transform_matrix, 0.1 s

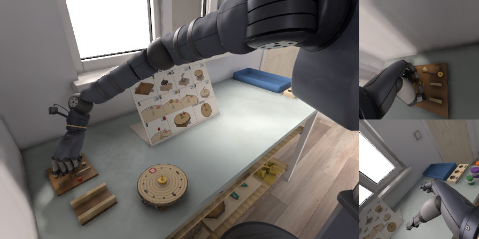R 435 -222 261, 36 88 -30, 92 -39 -3, 96, tips 15 -12 123, 21 106 124, 4 106 125, -13 107 122, -28 104 102. L 237 731 18, 0 0 -100, 93 -37 0, 12, tips 17 -27 107, 17 -66 108, 6 -43 74, -10 -40 66, -21 -39 60. Base. Camera -274 444 497, 84 -13 -52, -15 -99 0
right matrix: 0.145 0.921 0.363 0.435 0.265 -0.389 0.882 -0.222 0.953 -0.032 -0.301 0.261; gripper: 0.096; thumb: 0.015 -0.012 0.123; index: 0.021 0.106 0.124; middle: 0.004 0.106 0.125; ring: -0.013 0.107 0.122; little: -0.028 0.104 0.102
left matrix: 0.374 0.928 0.000 0.237 0.928 -0.374 0.005 0.731 0.005 -0.002 -1.000 0.018; gripper: 0.012; thumb: 0.017 -0.027 0.107; index: 0.017 -0.066 0.108; middle: 0.006 -0.043 0.074; ring: -0.010 -0.040 0.066; little: -0.021 -0.039 0.060
base: 0.000 0.000 0.000

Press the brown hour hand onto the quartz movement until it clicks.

right matrix: 0.145 0.921 0.363 0.435 0.265 -0.389 0.882 -0.223 0.953 -0.032 -0.301 0.261
left matrix: 0.374 0.927 0.000 0.237 0.927 -0.374 0.005 0.730 0.005 -0.001 -1.000 0.017; ring: -0.010 -0.040 0.065; little: -0.022 -0.039 0.060
